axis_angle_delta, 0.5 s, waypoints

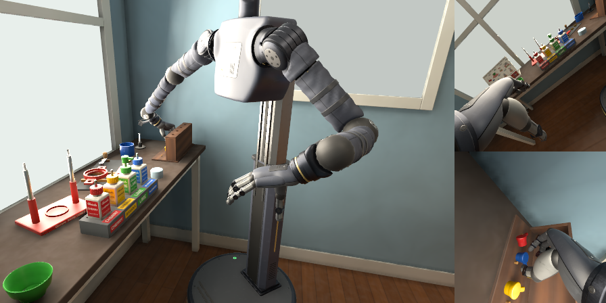R 92 -685 828, -25 43 -87, -87 -50 0, 20, tips 15 22 124, 15 71 125, 6 43 74, -10 40 66, -22 39 59. L 290 431 1015, 18 -19 -96, -65 72 -26, 96, tips 15 12 123, 21 -106 124, 4 -106 125, -13 -107 122, -28 -104 102. Base. Camera 667 908 1362, -49 -81 -33, -86 51 4

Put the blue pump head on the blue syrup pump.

right position: -0.3 0.4 -0.9; rotation: -0.58 0.82 0.00 0.5; gripper: 1.4; thumb: 0.0 0.8 0.0; index: 0.0 -0.7 0.0; middle: 0.0 0.0 0.0; ring: 0.0 0.0 0.0; little: 0.0 0.0 -0.1
left position: 0.0 0.0 0.0
base: 0.0 0.0 0.0
